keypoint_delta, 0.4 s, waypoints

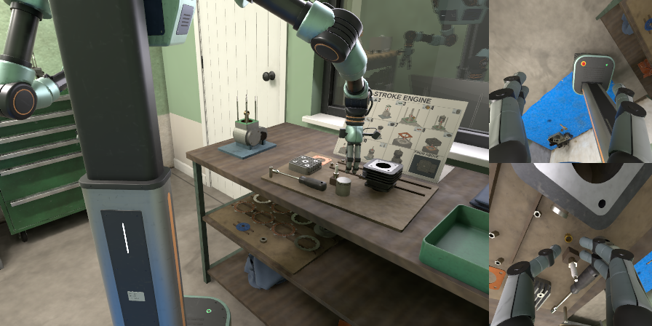R 351 467 1028, -3 99 -11, -14 -12 -98, 27, tips 0 -23 146, 12 22 147, -12 22 147. L -534 364 1133, 1 100 0, 100 -1 -8, 126, tips 0 75 145, 12 -74 147, -12 -74 147. Base. Camera 540, -1 40 92, 100 2 0

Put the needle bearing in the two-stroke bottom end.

R498543497506500512504503502t500500500i500501500m500501500 L500500500500500501500499500 B500500500
